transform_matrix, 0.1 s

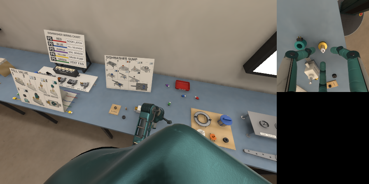R 193 -346 906, 2 4 -100, 41 91 4, 50, tips 0 -33 152, 29 17 152, -29 17 152. Base. Head -49 54. Camera 78 -55 1678, 38 -44 -81, -75 -66 0
matrix: -0.912 0.409 0.017 0.193 0.409 0.912 0.040 -0.346 0.000 0.043 -0.999 0.906; gripper: 0.050; thumb: 0.000 -0.033 0.152; index: 0.029 0.017 0.152; middle: -0.029 0.017 0.152
base: 0.000 0.000 0.000
head: -0.849 0.951

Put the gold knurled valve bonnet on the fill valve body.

matrix: -0.909 0.417 0.018 0.193 0.417 0.908 0.040 -0.346 0.000 0.044 -0.999 0.901; index: 0.030 0.017 0.152; middle: -0.030 0.017 0.152
